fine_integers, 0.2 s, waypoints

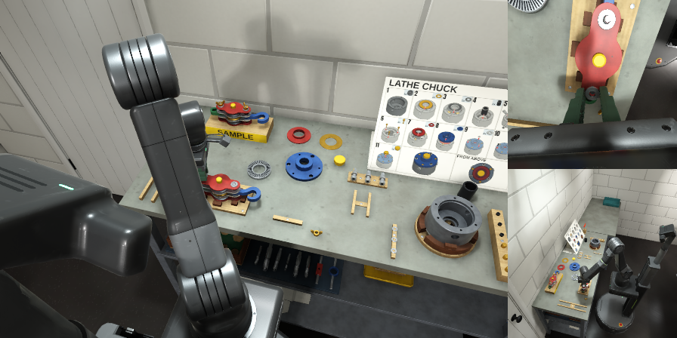R 432 184 102, 0 0 -100, -97 -25 0, 21. Base. Camera -203 -214 921, 63 23 -75, 28 -96 -7
43190,18430,10203,24840,-19219,-58,2051,0,0,0

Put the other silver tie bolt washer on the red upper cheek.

43229,18413,9396,24848,-19224,-47,1154,-18,-9,0
